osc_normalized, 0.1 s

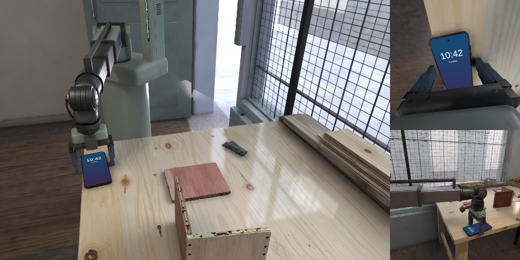R 707 493 14, 0 0 -100, -77 64 0, 94. Camera 1225 1116 559, -77 -41 -49, -48 88 2

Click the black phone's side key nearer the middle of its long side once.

[0.000, 0.000, 0.000, 0.000, 0.000, 0.000, -1.00]
